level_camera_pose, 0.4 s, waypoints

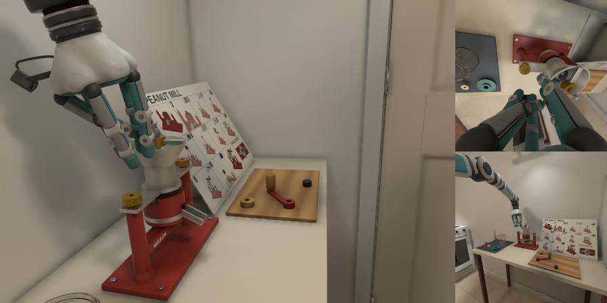R -146 104 430, 20 97 15, 85 -24 46, 35, tips 0 25 129, 25 -3 155, 14 22 156, -13 22 155, -26 -2 155. Base. Camera 320, -2 27 96, 100 6 0
R463526358520597515585476546035t500500500i500500500m500500500r500500500l500500500 B500500500

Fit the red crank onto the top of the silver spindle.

R482512356500600501573499568035t500501501m500499500l499501500
